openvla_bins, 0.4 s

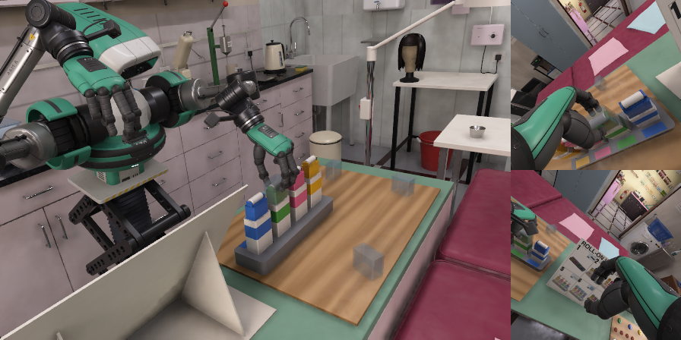R -243 -71 672, 10 91 39, 79 17 -59, 38, tips 15 20 125, 24 73 125, 6 73 126, -10 41 66, -21 39 59. L 47 30 855, 11 92 38, -81 -14 56, 28, tips 15 -26 124, 24 -68 125, 6 -68 124, -10 -43 56, -22 -42 51. Base. Camera 546, -9 -91 -40

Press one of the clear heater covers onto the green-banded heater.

128 128 128 128 128 128 100 128 128 128 128 128 128 128 128 128 128 128 128 128 128 128 129 131 130 128 128 128 35 127 128 128 128 127 129 128 128 128 128 128 128 128 128 128 128 128 128
